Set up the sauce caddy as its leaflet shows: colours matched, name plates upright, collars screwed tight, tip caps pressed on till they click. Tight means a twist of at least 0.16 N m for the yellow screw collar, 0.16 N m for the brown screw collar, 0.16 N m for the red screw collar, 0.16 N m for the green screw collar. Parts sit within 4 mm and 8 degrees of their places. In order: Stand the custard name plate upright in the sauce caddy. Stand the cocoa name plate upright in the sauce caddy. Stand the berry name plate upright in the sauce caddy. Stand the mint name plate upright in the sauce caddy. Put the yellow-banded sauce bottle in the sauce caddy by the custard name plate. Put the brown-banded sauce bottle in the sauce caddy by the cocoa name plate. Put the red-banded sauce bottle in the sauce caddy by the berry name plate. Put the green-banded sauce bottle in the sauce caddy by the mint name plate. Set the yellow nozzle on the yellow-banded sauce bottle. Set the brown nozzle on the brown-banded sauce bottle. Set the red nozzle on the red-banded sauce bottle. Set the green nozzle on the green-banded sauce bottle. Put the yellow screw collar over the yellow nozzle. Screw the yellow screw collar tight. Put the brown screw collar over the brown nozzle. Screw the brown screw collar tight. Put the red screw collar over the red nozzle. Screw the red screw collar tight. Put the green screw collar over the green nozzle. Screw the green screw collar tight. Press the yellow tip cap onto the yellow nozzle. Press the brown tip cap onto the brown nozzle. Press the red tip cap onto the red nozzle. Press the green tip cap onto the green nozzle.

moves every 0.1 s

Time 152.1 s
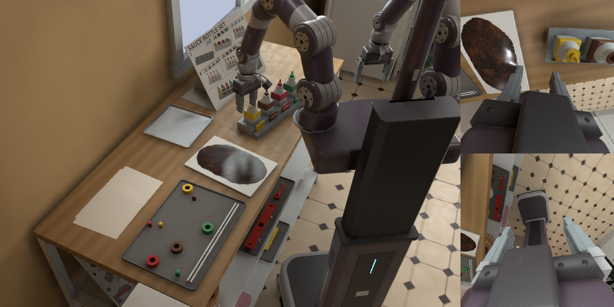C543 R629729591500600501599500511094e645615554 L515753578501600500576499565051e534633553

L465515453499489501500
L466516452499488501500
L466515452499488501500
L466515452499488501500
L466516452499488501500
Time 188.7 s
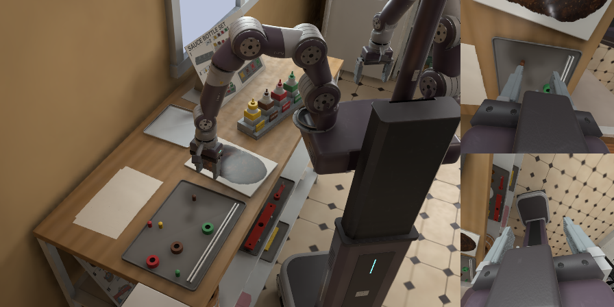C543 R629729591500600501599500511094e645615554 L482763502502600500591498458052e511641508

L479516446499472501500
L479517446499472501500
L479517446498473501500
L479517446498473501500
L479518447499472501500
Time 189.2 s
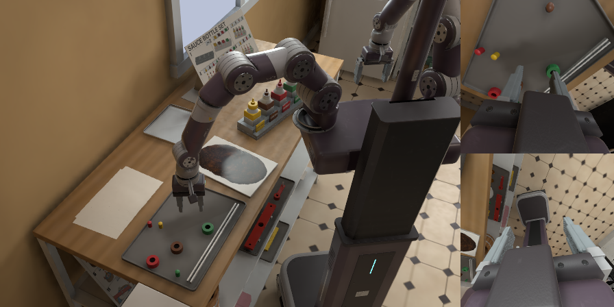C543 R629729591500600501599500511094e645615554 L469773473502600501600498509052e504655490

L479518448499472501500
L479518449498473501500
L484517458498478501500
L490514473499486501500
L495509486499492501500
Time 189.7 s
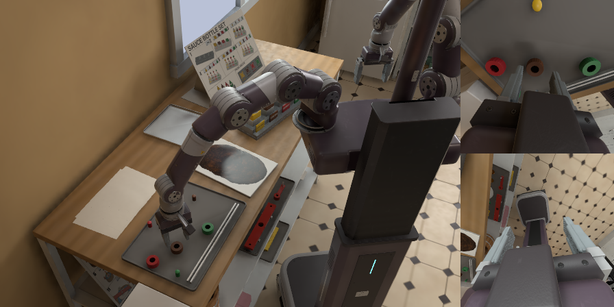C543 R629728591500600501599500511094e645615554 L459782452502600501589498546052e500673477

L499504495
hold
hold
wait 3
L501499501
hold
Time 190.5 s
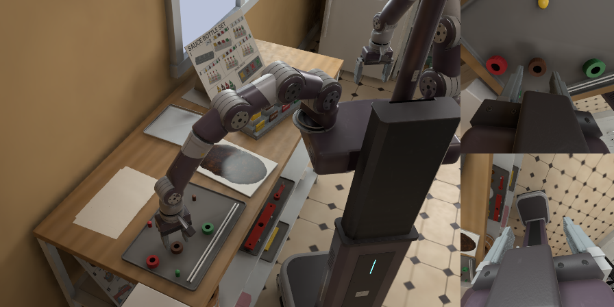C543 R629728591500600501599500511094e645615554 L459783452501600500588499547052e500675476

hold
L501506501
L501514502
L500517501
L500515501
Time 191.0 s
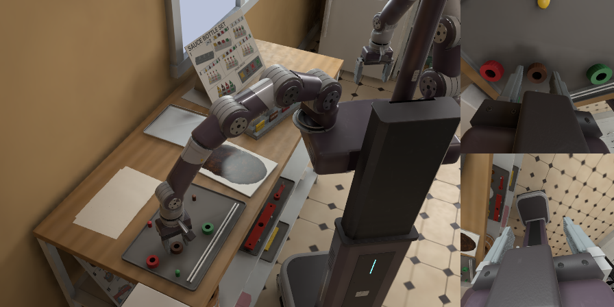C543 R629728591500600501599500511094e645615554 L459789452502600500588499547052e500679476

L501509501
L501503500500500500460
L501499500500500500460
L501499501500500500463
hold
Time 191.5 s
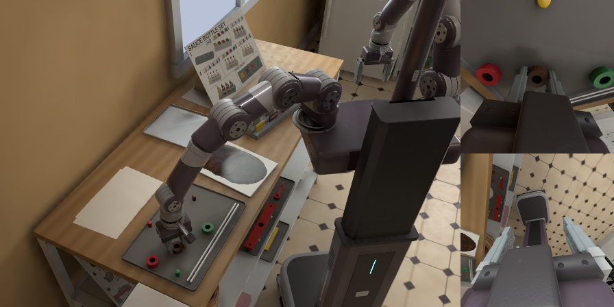C543 R629728591500600501599500511094e645615554 L459791452502600500588498547037e499682476

L501498501
L503491503500498500500
L505483509500495500500
L511477525500488500500
L519476541500481500500
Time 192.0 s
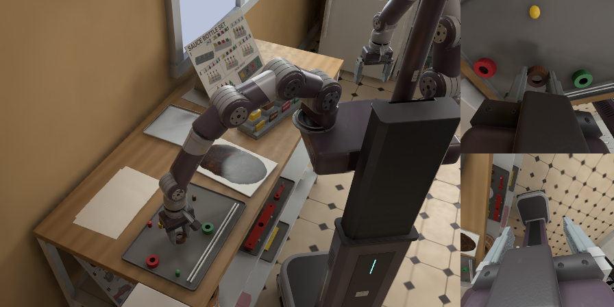C543 R629728591500600501599500511094e645615554 L462783460501600499581500559037e500673479

L523477550500477500500
L524480552501476499500
L524482553502476499500
L524484553502476499500
L525484552501476499500
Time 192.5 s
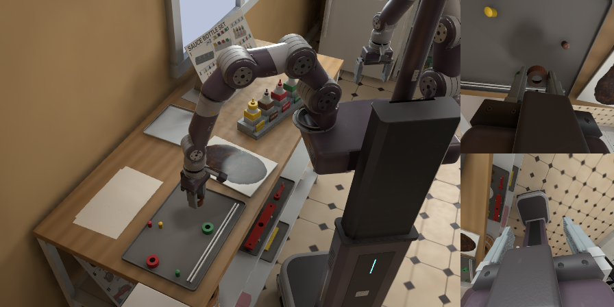C543 R629729591500600501599500511094e645615554 L476773488501600499547500588037e504654495

L525484552501476499500
L525485554501475499500
L525485554501476500500
L526486553502476500500
L525486553502476499500
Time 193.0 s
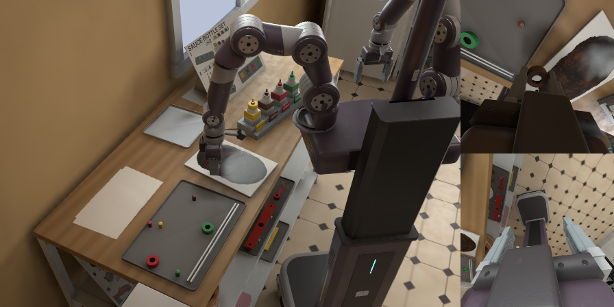C543 R629729591500600501599500511094e645615554 L490765516501600500502500600037e512642514

L525486553501475499500
L525487553501475500500
L526487553502476500500
L526487553502476500500
L526487553501476499500e524492531
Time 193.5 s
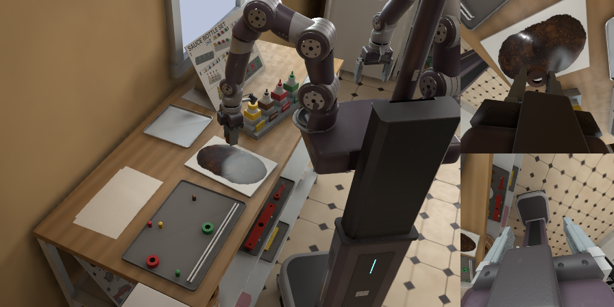C543 R629729591500600501599500511094e645615554 L503758545500600499456501590037e523635533

L526487553501476499500e524494529
L527488553502476500500e523494527
L526488553502476500500e522496525
L527488554502475499500
L527489553502475499500
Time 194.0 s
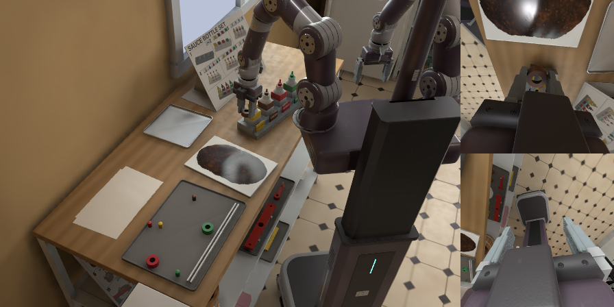C543 R629729591500600501599500511094e645615554 L518752574499600499420500560037e536632548

L527490553502475499500
L527491552502476499500
L527492553501476499500
L528495554501475499500
L527501552502476499500
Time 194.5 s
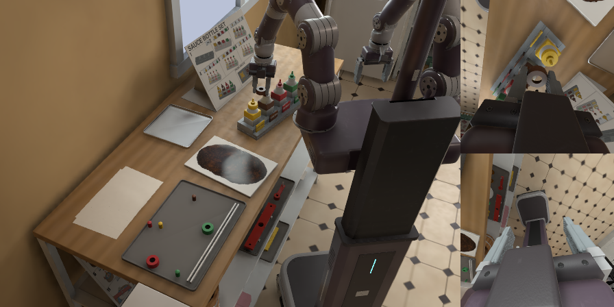C543 R629729591500600501599500511094e645615554 L533749603499600499402499517037e546635562

L524507546502478499500
L516514530501485500500
L507517512501494500500
L502511503
L500503499501499500500
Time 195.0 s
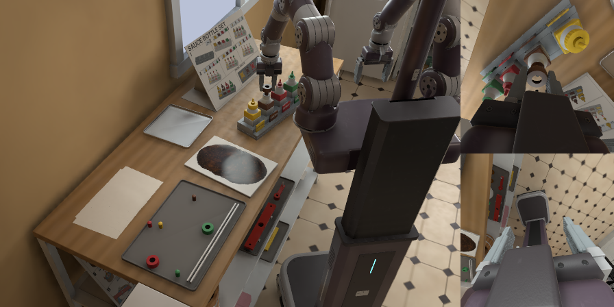C543 R629729591500600501599500511094e645615554 L538755613500600499400500499037e550643571

hold
hold
L500503499
L500506499
L500507499
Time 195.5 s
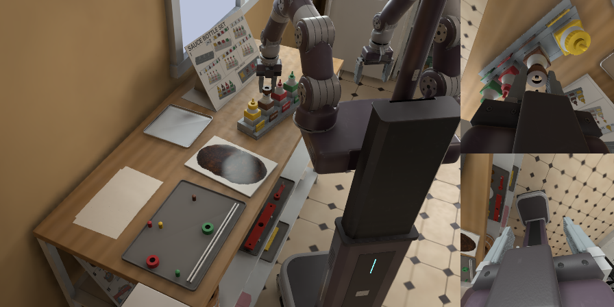C543 R629729591500600501599500511094e645615554 L538757613500600500400500499037e549644572

L500507499
L501506498
L501504498
L501503499
L500504499
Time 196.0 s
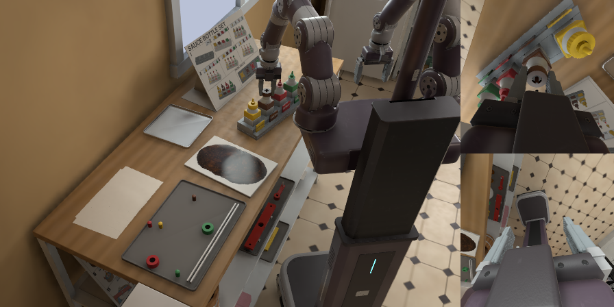C543 R629729591500600501599500511094e645615554 L538760613500600500400500499037e549646573

L500505499
L500505499501504500500
L501502499501523500500
L500501500500543500500
L500501500500552500500
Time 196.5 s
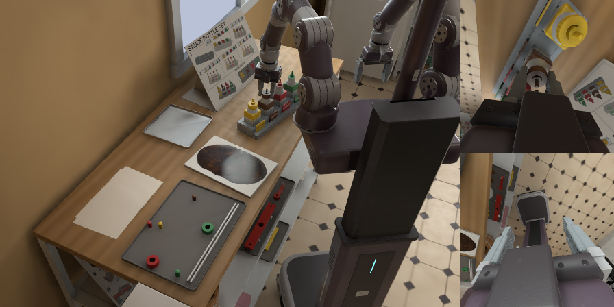C543 R629729591500600501599500511094e645615554 L538762613500600500409500542037e549647574

L500501500500553500500
L500501500500553500500
L500501500500553500500
L501501500501553500500
L501501500501554500500
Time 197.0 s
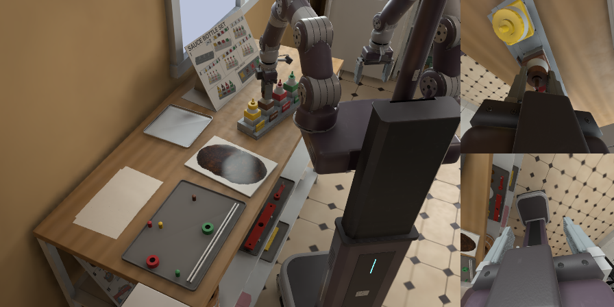C543 R629729591500600501599500511094e645615554 L538762613501600500489500599037e548648574

L501501500500554500500
L501501500500554500500
L501501499501553500500
L501501499501553500500
L501501499500554500500
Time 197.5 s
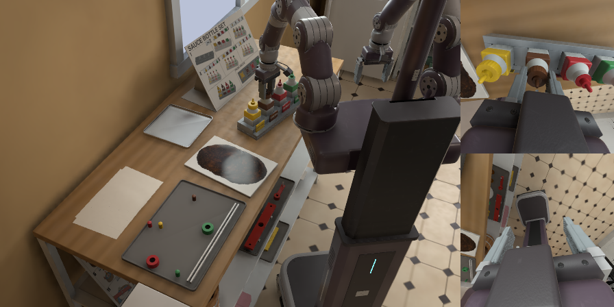C543 R629729591500600501599500511094e645615554 L538762613501600499580499561037e548648574

L501501499500554500500
L501501499500554500500
L501501499500553500500
L501501499500554500500
L501501499501553500500
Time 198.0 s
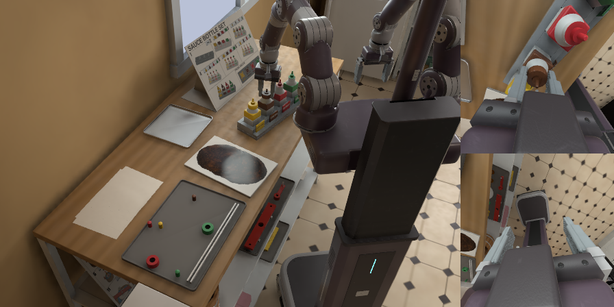C543 R629729591500600501599500511094e645615554 L538762613501600498593499462037e548648575

L501501499501553500500
L501500499500553500500
L500500499500554500500
L500501499500553500500
L500501498501554500500
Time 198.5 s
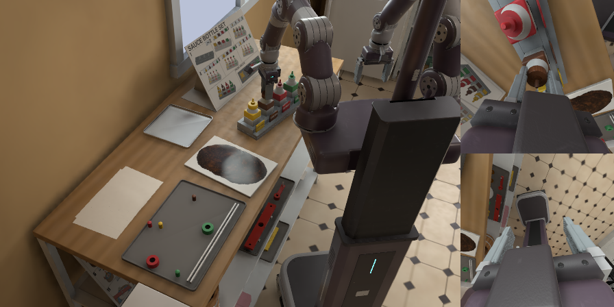C543 R629729591500600501599500511094e645615554 L538763613500600498515498401037e549648575

L500501498501554500500
L500501499500553500500
L500501499500553500500
L500500499501553500500
L500500499501549500500
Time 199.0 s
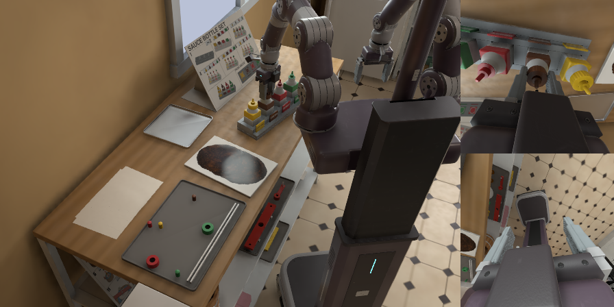C543 R629729591500600501599500511094e645615554 L538763613500600499424499435037e549648574

L500500499500530500500
L500500499500511500500
hold
hold
L500500499500499500510
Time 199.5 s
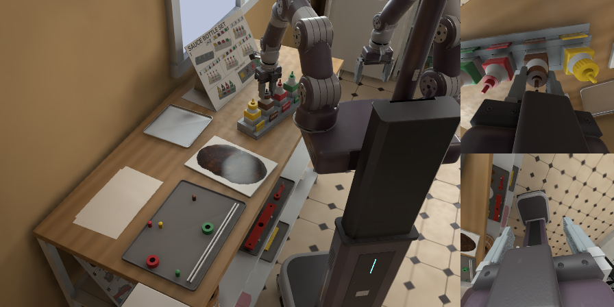C543 R629729591500600501599500511094e645615554 L538763613500600499413499451037e549648574

hold
hold
hold
L501499499500496500500
L501498499500479500500
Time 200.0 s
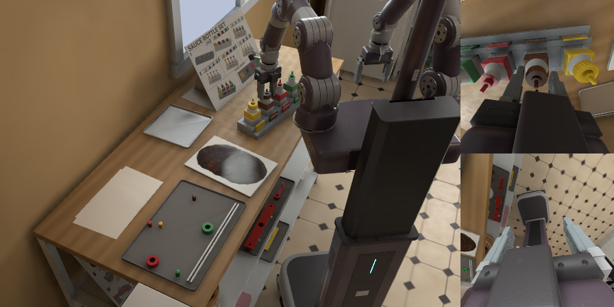C543 R629729591500600501599500511094e645615554 L538763613500600499417499444047e548648574

L501498499500461500500
L501498499500453500500
L501499499500451500500
L501499499500451501500
L500499500500451501500
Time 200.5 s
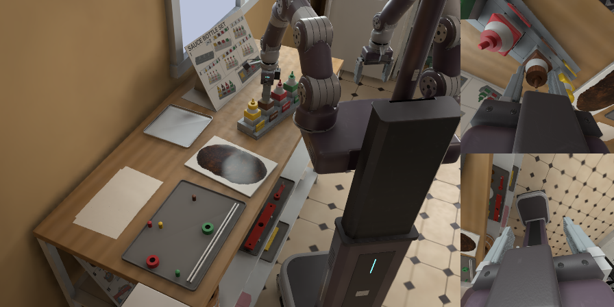C543 R629729591500600501599500511094e645615554 L538763613500600499493499400047e549648574

L500499500500451500500
L501499499500451499500
L501499499500450500500
L501499499500451500500
L501499499500451500500
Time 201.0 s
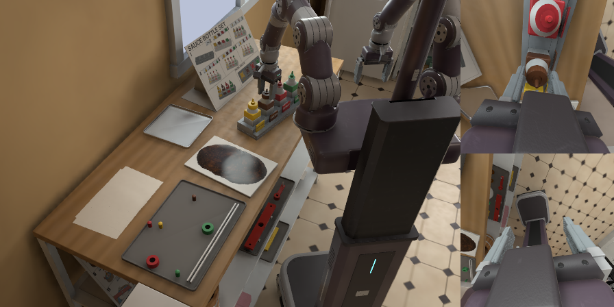C543 R629729591500600501599500511094e645615554 L538763613501600499577499436047e549648575

L500499499499451500500
L500500499500451500500
L500500500500451500500
L501499500500451500500
L501499499500451500500
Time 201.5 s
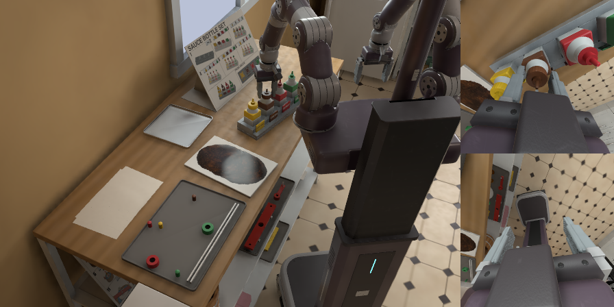C543 R629729591500600501599500511094e645615554 L538763613501600499596499527047e548648575

L500499499500451500500
L500499499500452500500
L501499499500452500500
L501499499500455500500
L500498499501472500500
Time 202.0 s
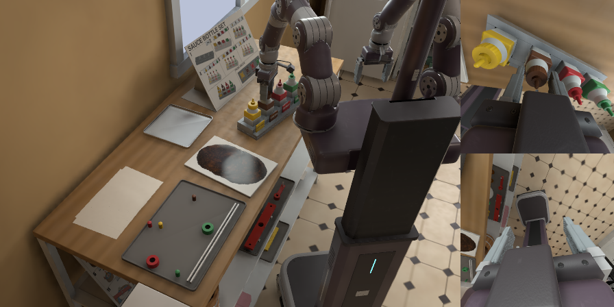C543 R629729591500600501599500511094e645615554 L538763613501600499541500591047e548648575

L500499499501491500460
L501499499500499500460
L501499499500501500490
L501500499500501500490
L501500499500504500490
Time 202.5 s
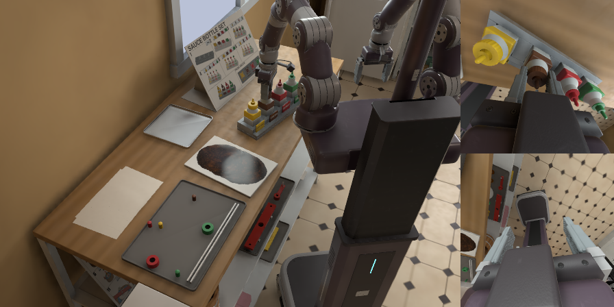C543 R629729591500600501599500511094e645615554 L538763613501600500539500592037e548648574

L501500499500521500500
L501500499500539500500
L501500499500548500500
L501500499500549500500
L501500499500549500500
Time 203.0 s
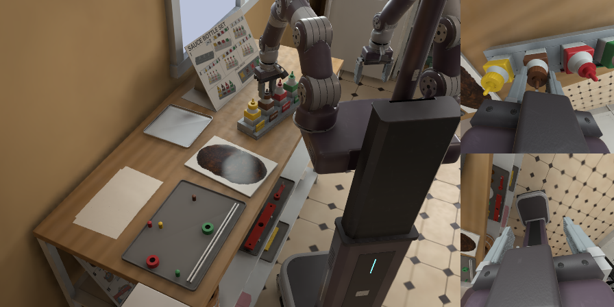C543 R629729591500600501599500511094e645615554 L538763613502600499593499537037e548648575

L500500499500549500500
L500500499500549500500
L501500498500549501500
L500500498500549501500
L500500499500550500500
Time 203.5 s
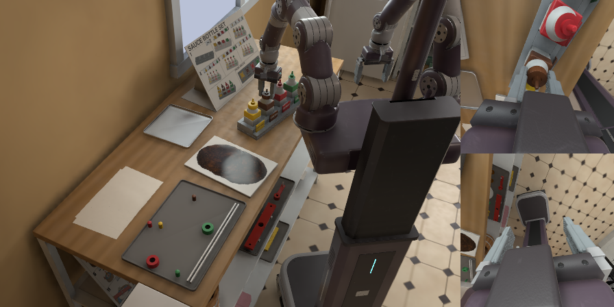C543 R629729591500600501599500511094e645615554 L538763613501600498584498446037e548648575

L500500499500549500500
L500500499501549501500
L500500499501548500500
L499500499501548500500
L499500499501549500500
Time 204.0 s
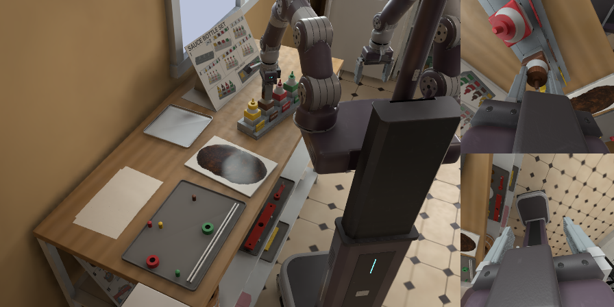C543 R629729591500600501599500511094e645615554 L538763613500600498506498400037e548648575

L499500500501550500500
L500501500501550501500
L500501500501549501500
L499500500501549500500
L499500500501545500500
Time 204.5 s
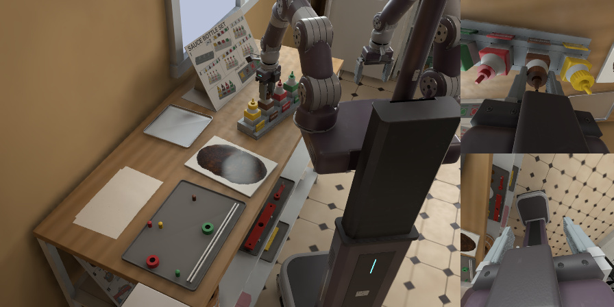C543 R629729591500600501599500511094e645615554 L538763613499600499423499437037e549648575

L500500500501528500500
hold
L500500499500501500500
hold
hold
L500500499501500500510
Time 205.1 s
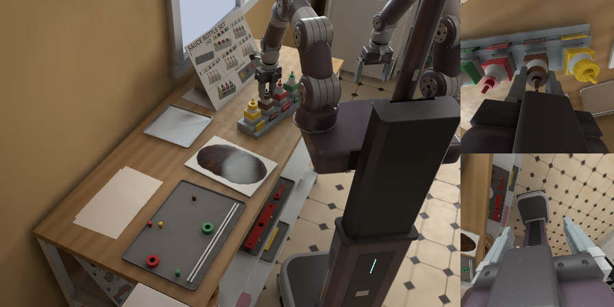C543 R629729591500600501599500511094e645615554 L538763613499600499413499451037e549648575

hold
L500500500500499500500
hold
L501499499500496500500
L501498499500478500500
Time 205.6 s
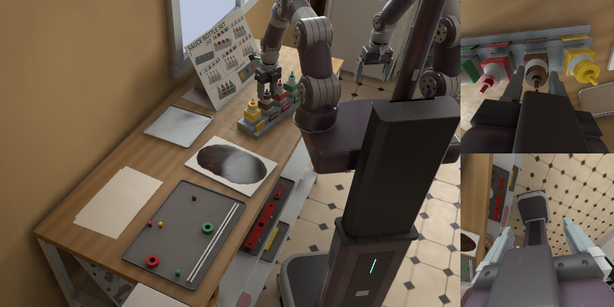C543 R629729591500600501599500511094e645615554 L538763613499600499417499444047e549648575

L501498499500458500500
L500498499500450500500
L500499499500448500500
L501499499500448500500
L501499499500448500500
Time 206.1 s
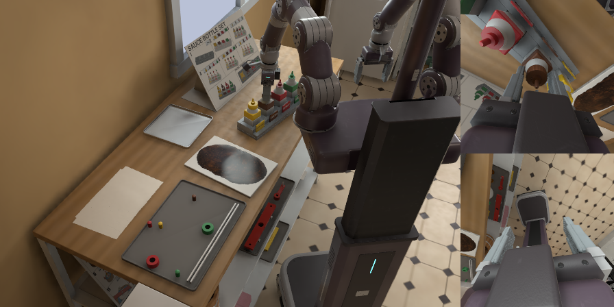C543 R629729591500600501599500511094e645615554 L538763613500600498499498400047e548648575

L501499499500449500500
L501499499500449500500
L501499500500449500500
L500499500500448500500
L500499499499448500500
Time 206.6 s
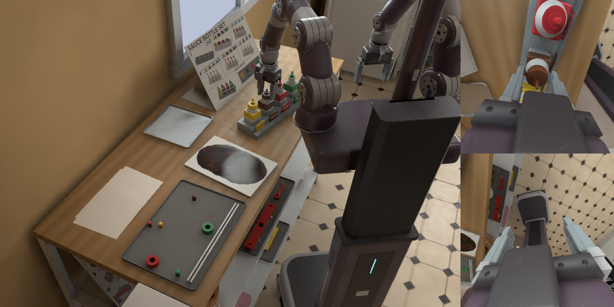C543 R629729591500600501599500511094e645615554 L538763613501600498583498445047e548648575

L501499499500448500500
L501499500500449500500
L500499499500449500500
L500499499500448500500
L501499499500449500500
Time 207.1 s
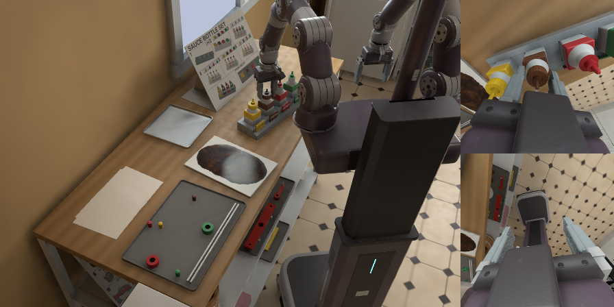C543 R629729591500600501599500511094e645615554 L538763613501600499591499541047e548648575

L500499499500449500500
L500499499500448500500
L500499499500448500500
L501500499500453500500
L501500499500471500500
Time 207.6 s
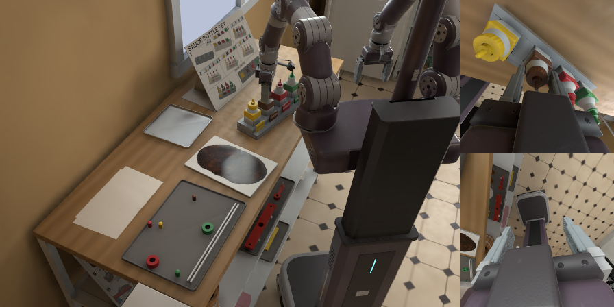C543 R629729591500600501599500511094e645615554 L538763613501600499523500597047e548648575

L501499499500490500460
L500499499500499500460
L500499499500501500463
hold
L501499499501503500500
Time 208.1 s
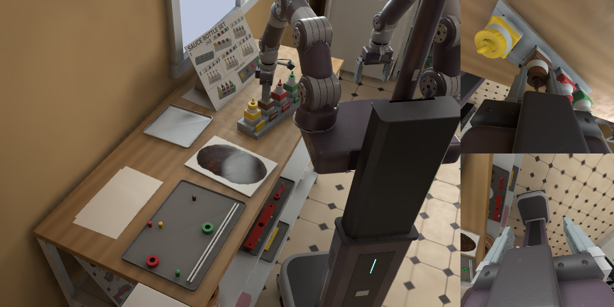C543 R629729591500600501599500511094e645615554 L538763613501600499520500598037e548648575

L501499499501521500500
L501499499500540500500
L501500500500548500500
L501499500500549500500
L501499499501549500500
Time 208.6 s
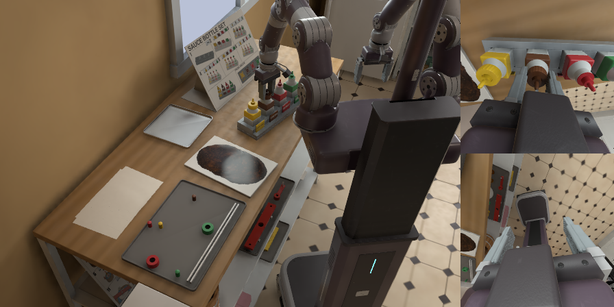C543 R629729591500600501599500511094e645615554 L538763613501600499584500555037e548648575

L501500499501549500500
L501499499500549500500
L501499499500549500500
L500499499500549500500
Re500500502 L500499499500549500500e501503498
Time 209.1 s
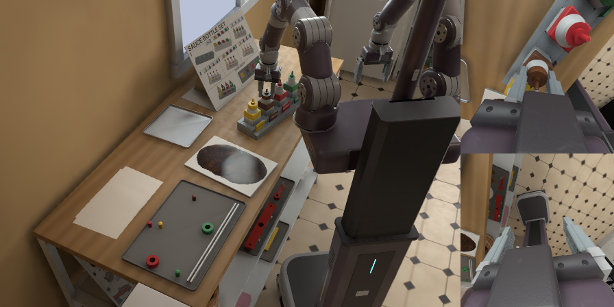C543 R629729591500600501599500511094e645615554 L538763613501600498593498464037e548649575

L501500499500549500500
L501500499501549500500
L500499499501548500500
L500499499500548500500
L500500499500549500500
